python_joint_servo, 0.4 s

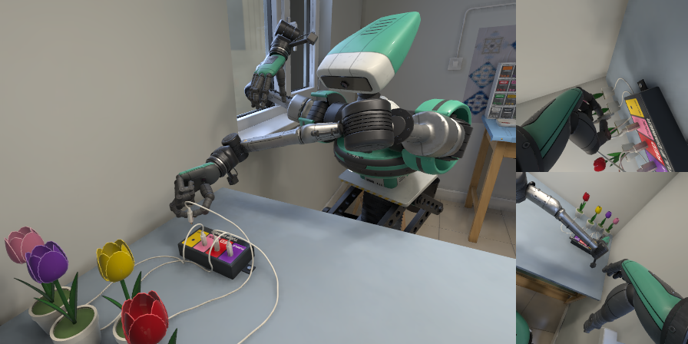R joints 145 64 -64 126 110 -101 53, 366 -163 296, 0 0 -100, 96 29 0, 96, tips 15 -12 123, 21 106 124, 4 106 125, -13 107 122, -28 104 102. L joints 126 -1 -114 70 45 -76 28, 727 1 101, 47 75 -46, -85 53 1, 1, tips 19 -34 106, 19 -56 108, 7 -45 62, -10 -43 56, -22 -42 51. Torso joints 106. Base. Camera 862 532 420, -48 -79 -38, -84 54 -6
right.servo_j([2.529, 1.116, -1.124, 2.202, 1.926, -1.769, 0.921])
right.gripper.move(0.096)
right.move_thumb(0.015, -0.012, 0.123)
right.move_index(0.021, 0.106, 0.124)
right.move_middle(0.004, 0.106, 0.125)
right.move_ring(-0.013, 0.107, 0.122)
right.move_little(-0.028, 0.104, 0.102)
left.servo_j([2.208, -0.013, -1.987, 1.219, 0.787, -1.330, 0.486])
left.gripper.move(0.001)
left.move_thumb(0.019, -0.034, 0.106)
left.move_index(0.019, -0.056, 0.108)
left.move_middle(0.007, -0.045, 0.062)
left.move_ring(-0.010, -0.043, 0.056)
left.move_little(-0.022, -0.042, 0.051)
torso.move(0.106)
base.move(0.000, 0.000, 0.000)

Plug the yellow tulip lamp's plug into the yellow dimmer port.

right.servo_j([2.527, 1.117, -1.125, 2.204, 1.925, -1.767, 0.921])
left.servo_j([2.111, -0.041, -1.980, 1.180, 0.656, -1.375, 0.456])
left.gripper.move(0.000)
left.move_thumb(0.020, -0.040, 0.103)
left.move_index(0.020, -0.050, 0.105)
left.move_ring(-0.010, -0.042, 0.056)
left.move_little(-0.021, -0.041, 0.051)
